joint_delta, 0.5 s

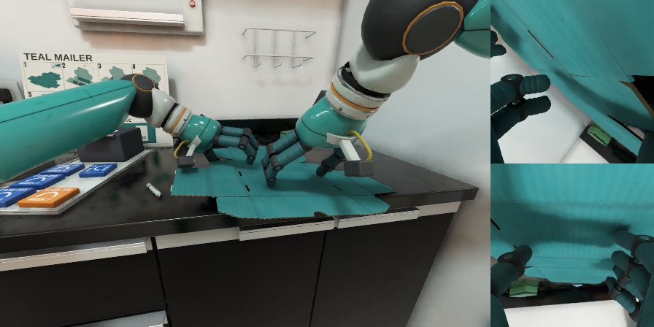R joints 75 58 -65 121 48 -74 -18, 515 -116 48, 56 15 -81, -20 98 4, 84, tips 0 -51 145, 12 50 146, -12 50 147. L joints 63 22 -25 67 81 -69 -96, 598 -31 35, 13 -80 -59, 61 53 -59, 40, tips 0 30 130, 12 -28 130, -12 -28 130. Torso joints 470. Base. Head -3 20. Camera 201 -5 180, 94 -5 -34, -6 -100 0

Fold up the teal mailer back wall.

R467485482485442525506500t500500500i500500500m500500500 L500500500498500500499499t500500500i500500500m500500500 B500500500
